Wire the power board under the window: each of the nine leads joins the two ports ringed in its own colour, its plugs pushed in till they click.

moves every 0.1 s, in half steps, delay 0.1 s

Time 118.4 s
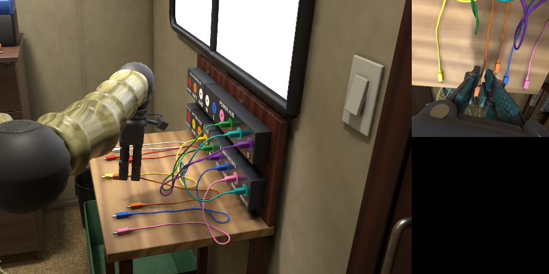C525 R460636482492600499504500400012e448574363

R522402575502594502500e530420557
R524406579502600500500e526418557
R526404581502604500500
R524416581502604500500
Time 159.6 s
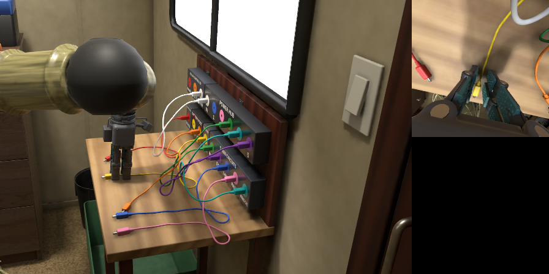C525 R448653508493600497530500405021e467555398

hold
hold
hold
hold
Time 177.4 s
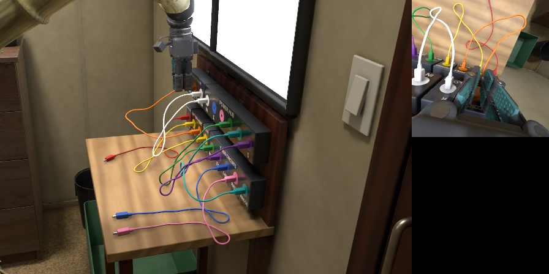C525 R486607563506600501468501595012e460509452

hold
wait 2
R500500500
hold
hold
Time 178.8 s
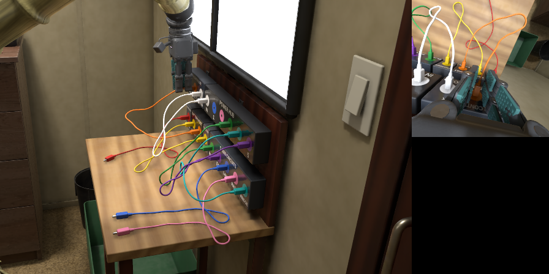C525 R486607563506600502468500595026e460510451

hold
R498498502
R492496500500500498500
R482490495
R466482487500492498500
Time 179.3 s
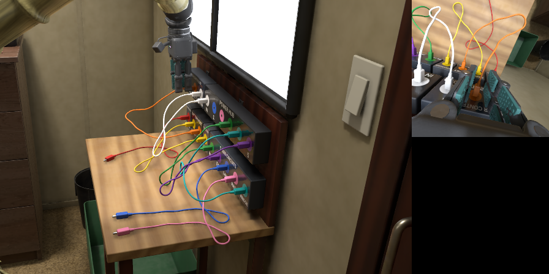C525 R484606563507600502468500595026e459508451

R453478481500478498500
R449478478500456500500e499502460
R451486481498436502500e509518456
R457494481498418502500e517530456
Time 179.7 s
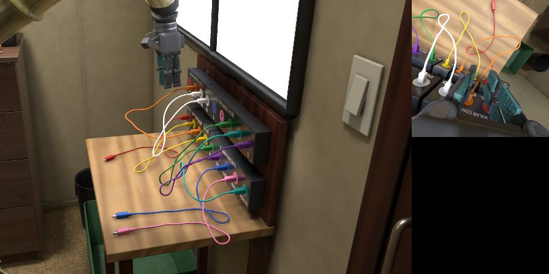C525 R475602559507600504447500585026e458507445

R461498481498402500500e519536459
R463500479498398500500e521538461
R463502481498396502500e519538467
R463500481496394502500e519538471
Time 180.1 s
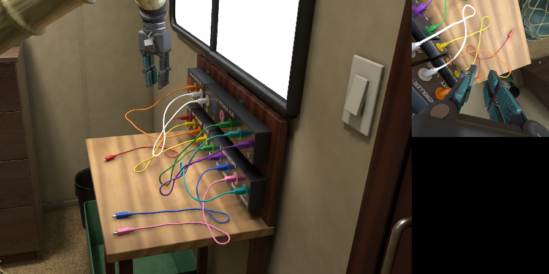C525 R466602554503600507402502520026e462516434

R463500481496396500500e517538474
R463500479498394500500e515534476
R463502479498394502500e513532478
R463502481498396502500e512530484
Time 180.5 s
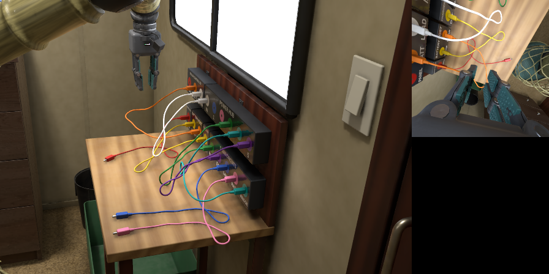C525 R458602549499600505417502445026e466523429

R463506481498396500500e512528488
R465516481498394500500e514530492
R465534479498394500500e514534496
R465558479498396500500e516538500
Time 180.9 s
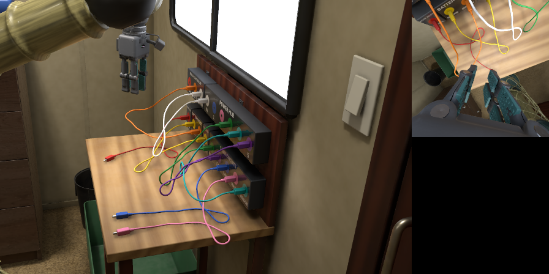C525 R450606545496600502479501402026e468530427

R465576479498396500500e520546505
R465588481498396500500e522550511
R465596481498398500500e522550513
R470598483498412500500e520546515
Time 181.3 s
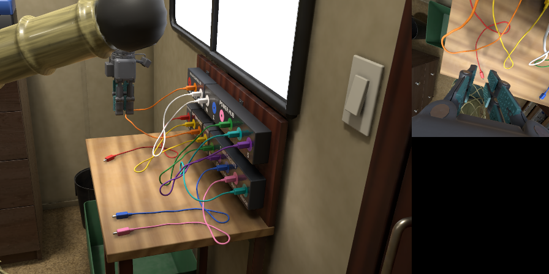C525 R443624541498600497553499415026e473540429

R476596485500430502500e516542516
R484586490500452502500e514538514
R490568494500472500500e512532514
R496546498500488500500
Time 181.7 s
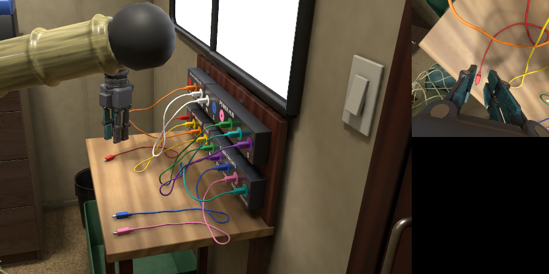C525 R439643538498600496581499442026e476548433

R498528500
R500512500
hold
hold
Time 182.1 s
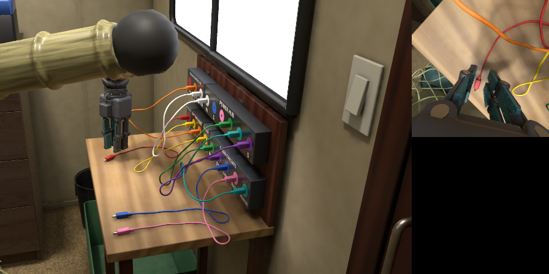C525 R439647538498600496582499443026e476549434

R500500502500500500495
R500504500500502500500
R500512498500504500500
R500522496500506500500
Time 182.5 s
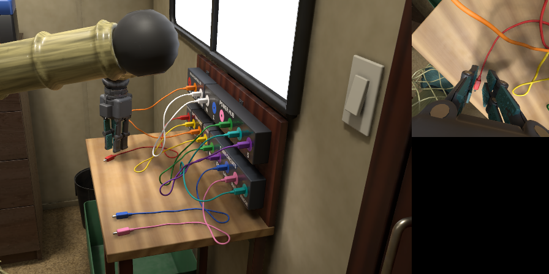C525 R439648538498600496581499442021e477550434

R500530498500506500500
R500526500
R500518500
hold
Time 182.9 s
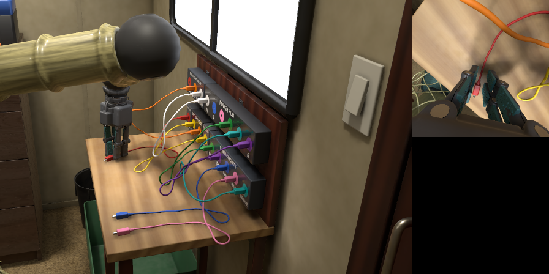C525 R440653538498600496580499440021e477552435

hold
R500500500500500500479
hold
hold
hold
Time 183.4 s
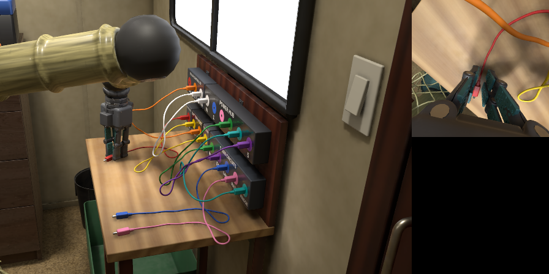C525 R440653538498600496580499439012e477552435

hold
hold
R500490500e500504492
R500474502500502500500
R502450504500512500500
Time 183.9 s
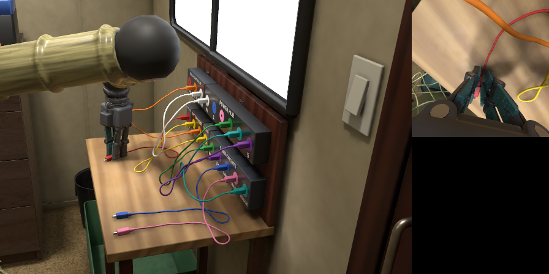C525 R440652537498600496579499439012e477552434

R504428510500526500500
R508410516498550502500e488462490
R513398524498574502500e486458492
R519394531498594500500e484450498
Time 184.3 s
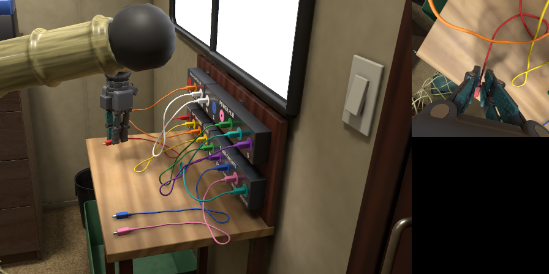C525 R441636540496600497560500420012e474543431

R521394535498606500500e480440503
R521394537500610500500e478438503
R521402535500612500500e476440503
R523420535500612500500e478446509
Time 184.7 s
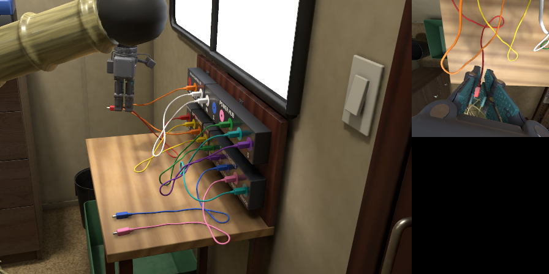C525 R446613547494600501486500401012e470531432

R523442535500610500500e480450515
R523466535500610500500e481454519
R521484533500608500500e481458523
R521496533500608500500e481460527
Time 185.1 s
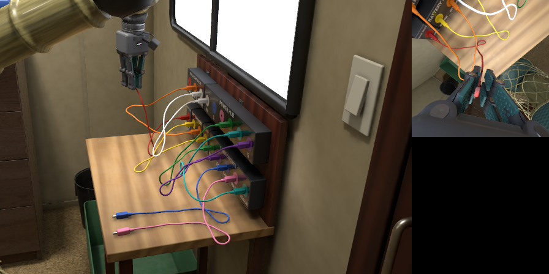C525 R451602554496600505418499443012e466521436

R519498533500606498500e479458531
R521500533500606498500e477454535
R521500533500608498500e475454541
R525502535500610498500e473452549
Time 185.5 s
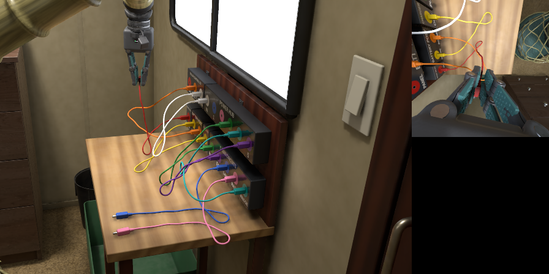C525 R455602561500600506402499518012e461511444

R533504537502610498500e470454555
R547512539502602498500e474464561
R559520542500592498500e482478567
R565524538500570498500e492494562
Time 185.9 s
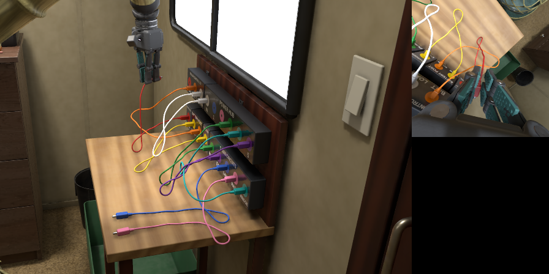C525 R462603568505600505435499576012e456505453

R563522532500544498500e501506548
R547512519500522498500e505510528
R530504511
R516500504
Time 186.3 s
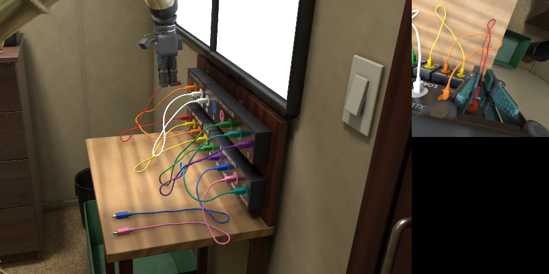C525 R475608575507600502469500595012e456506464

hold
hold
hold
R500498502
R502496502
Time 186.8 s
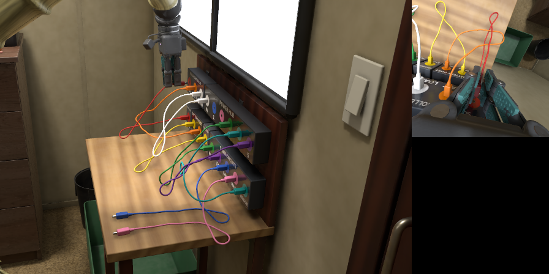C525 R477608576507600502468500595012e456506465

R504496502
R504496502502500498500
R506498502
R508498502
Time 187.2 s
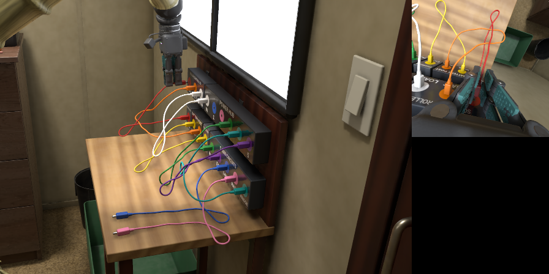C525 R478607576508600503468500595012e456506464

R510498504
R510500504
R512500504
R512500504
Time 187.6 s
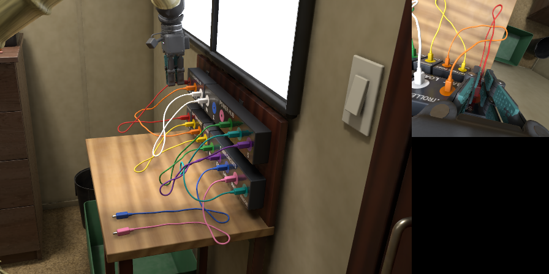C525 R479607577507600503468500595012e457506465

R514500504
R516500506
R518500507
R520500507
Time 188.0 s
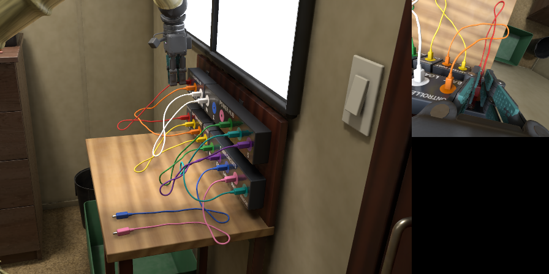C525 R481607577507600503468500595012e457507466

hold
R502502502500500500500
R502502500502500498500
hold
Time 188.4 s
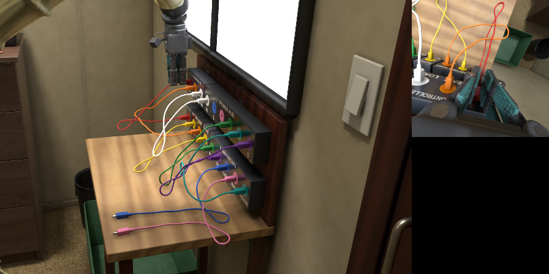C525 R481607577506600502468500595012e457507466

R504500500500500498500
hold
hold
R500500500500500500500
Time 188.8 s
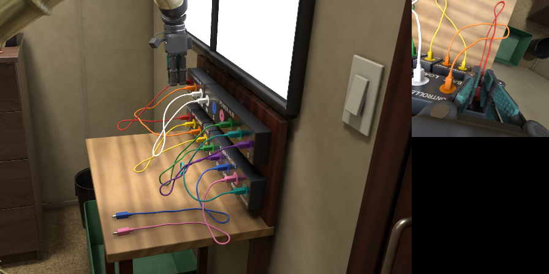C525 R481607577506600503468500595012e457507466

hold
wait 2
R500500500500500500514
hold
hold
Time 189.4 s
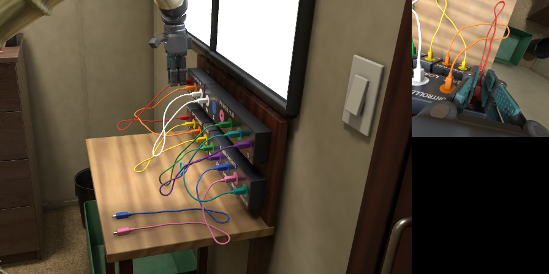C525 R481607577506600503468499595026e457507466

hold
hold
R494496500
R490492496500500498500
R476486485500496498500
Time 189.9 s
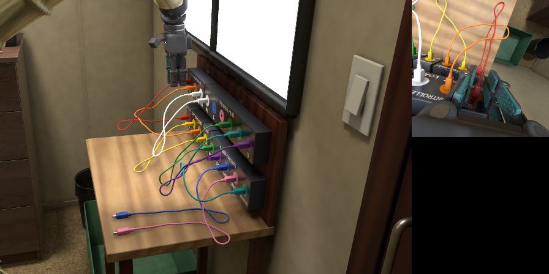C525 R480606577507600503468500595026e456506465

R463480473500488498500
R461478451500474500500e500492438
R466482429500456500500e509506412
R479490409498440502500e515520388
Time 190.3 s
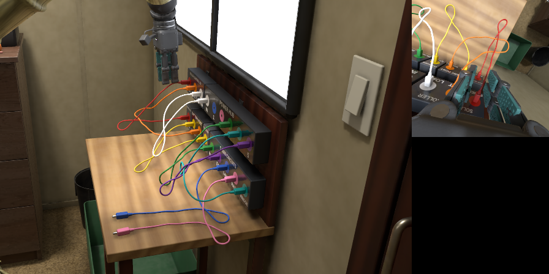C525 R472602567507600504450500587026e456504453

R487496396498426502500e520536377
R493498392498420502500e520548369
R495500388498418502500e514558368
R495500388498418500500e508564370
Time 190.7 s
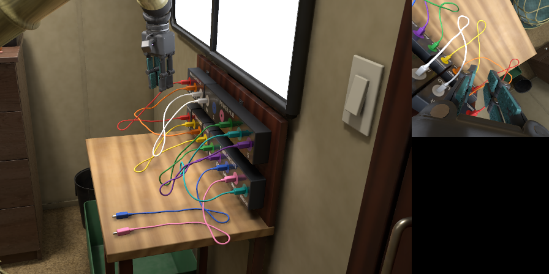C525 R470602544504600507411500546026e459513425

R495500390496418500500e502568374
R495500390496418500500e496570380
R495500388496416502500e490578382
R495500388496418502500e483582385
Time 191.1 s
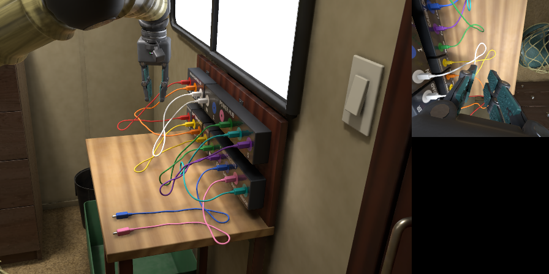C525 R469602521500600507401501487026e458528398

R495500388496418500500e479590389
R495504390496418500500
R495508388496416500500
R495522388496416502500
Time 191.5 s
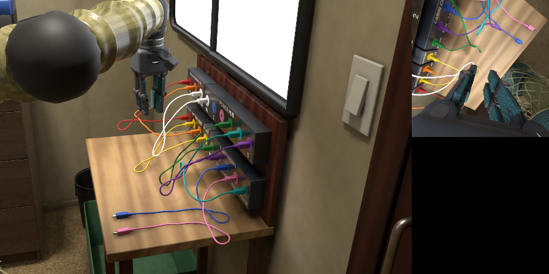C525 R468603497498600505426502433026e453549375

R495540388498418500500
R497558394498422500500
R497568398496424500500
R497576402496428500500
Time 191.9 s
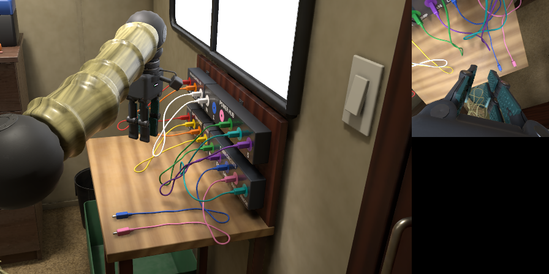C525 R468614474496600503475502403026e443579358

R497578404496430500500
R495580408496432500500
R497584416496436500500
R498586430498446500500e425588468
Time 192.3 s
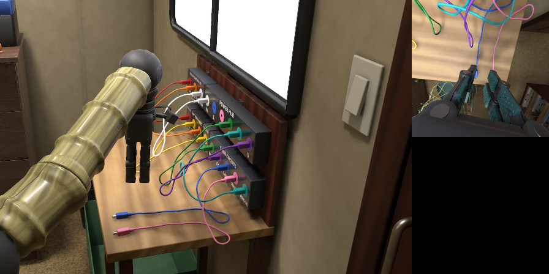C525 R467631455496600500524501403026e428610349

R497580452498464500500e441536470
R499566472498480500500e463492475
R498542490e482478483
R498524498e494480492
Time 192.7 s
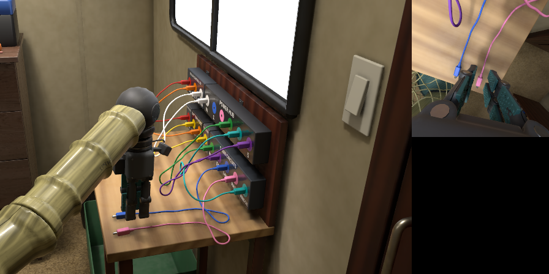C525 R467645448496600499541500409026e419613343

R500510500
hold
hold
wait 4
R498498502
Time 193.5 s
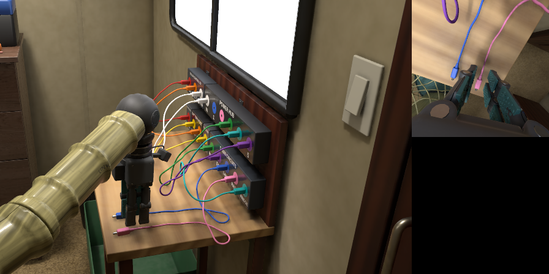C525 R467646448496600498541500409026e418612343

hold
hold
R500506500498500500495
R500514498
